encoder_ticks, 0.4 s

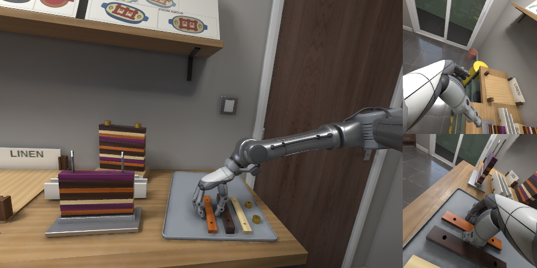R joints 36 85 -54 122 89 -37 -5, 521 -336 21, -9 8 -99, 67 74 0, 29, tips 15 28 134, 25 73 136, 6 73 135, -11 74 131. L joints 93 82 -60 125 -108 88 -22, 574 228 371, 64 -49 -59, -36 -87 33, 104, tips 9 10 133, 25 -112 135, 7 -113 135, -11 -113 131. Torso joints 719. Base. Camera 195 89 386, 66 -72 -21, -72 -69 9
2453,3019,1434,3441,3057,1629,1988,29,15,28,134,25,73,136,6,73,135,-11,74,131,3102,2983,1369,3470,816,3044,1794,104,9,10,133,25,-112,135,7,-113,135,-11,-113,131,719,0,0,2048

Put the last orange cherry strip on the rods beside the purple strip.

2453,3019,1434,3441,3056,1629,1988,21,15,29,134,24,67,136,6,70,135,-11,66,131,3102,2983,1369,3470,816,3044,1794,104,9,10,133,25,-112,135,7,-113,135,-11,-113,131,719,0,0,2048
